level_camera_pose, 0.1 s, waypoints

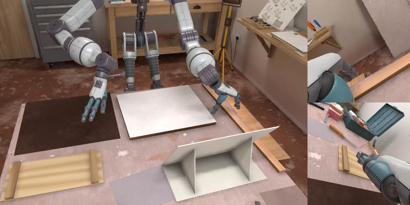R -270 805 1061, -16 98 -10, -22 -14 -97, 35, tips 72 128 92, 37 177 119, 6 189 126. L 401 828 1133, 5 100 4, -95 5 -30, 119, tips 22 14 152, 30 -130 153, 6 -131 155. Base. Camera 1678, 1 57 82, 100 -2 0
R433701515484598490478486403035t500500500i500500500m500500500 L600707533505600504405505470119t500500500i500500500m500500500 B500500500

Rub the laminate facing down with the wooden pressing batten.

R433701515485598490477486404035m500499500 L600707533505600504405506470119 B504526503
